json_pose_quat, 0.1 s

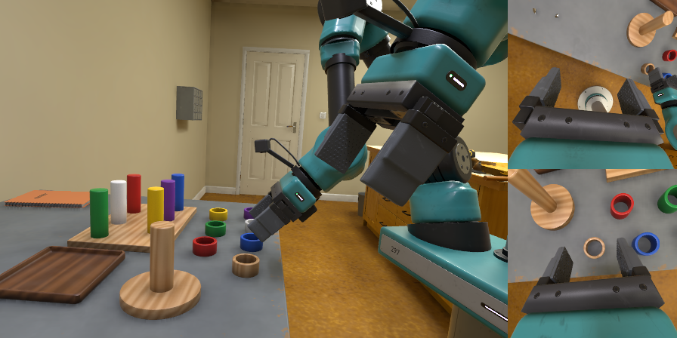R 556 -29 916, 68 -18 -71, -26 -97 0, 73. L 549 255 1062, 48 -10 -87, -9 -99 6, 94. Camera 711 513 1099, -24 -96 -15, -97 24 6
{"right": {"position": [0.556, -0.029, 0.916], "rotation": [0.048, 0.917, -0.120, 0.378], "gripper": 0.073}, "left": {"position": [0.549, 0.255, 1.062], "rotation": [0.042, 0.967, -0.033, 0.249], "gripper": 0.094}}

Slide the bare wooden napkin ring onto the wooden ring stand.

{"right": {"position": [0.557, -0.029, 0.912], "rotation": [0.047, 0.917, -0.120, 0.377]}}
